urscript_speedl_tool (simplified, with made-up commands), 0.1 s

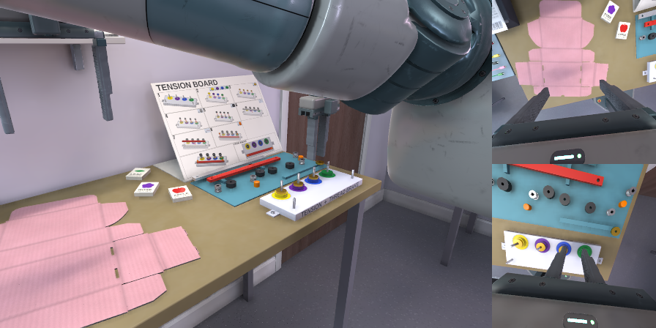R 201 294 871, 0 100 0, 72 0 69, 37. L -293 109 501, 0 100 0, 80 0 60, 128. Base. Camera 380, 0 35 94, 100 0 0

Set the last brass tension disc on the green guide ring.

right: speedl(in_tool([0.104, 0.201, 0.010, 0.00, 0.00, 0.00]), a=5)
right: rq_move(181)
left: speedl(in_tool([0.002, 0.004, -0.001, 0.00, 0.00, 0.00]), a=5)
left: rq_move(0)
set_base([0.000, 0.000, 0.00])
